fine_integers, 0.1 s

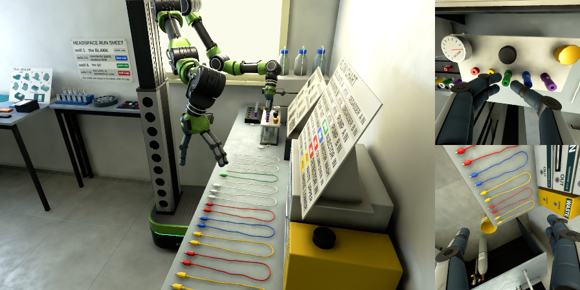R 342 -879 322, 17 -27 -95, 91 -33 26, 126, tips 0 -75 146, 12 74 147, -12 74 147. L 563 -45 168, -4 14 -99, -15 -98 -13, 15, tips 0 13 144, 12 -18 145, -12 -20 147. Base. Camera 499 -1583 757, -13 87 -47, 99 13 -3
34172,-87853,32218,23287,15873,-172,12610,0,-7485,14559,1152,7364,14673,-1151,7364,14673,56254,-4543,16783,-29942,2242,834,1528,0,1326,14379,1152,-1777,14513,-1151,-2047,14676,0,0,0

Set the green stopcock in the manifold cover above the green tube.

34179,-87903,32186,23282,15869,-178,12610,0,-7483,14560,1152,7360,14675,-1152,7360,14675,56612,-3737,17991,-31541,2402,421,2422,0,2201,14564,1151,-1812,14525,-1152,-2077,14684,-2,-2,0
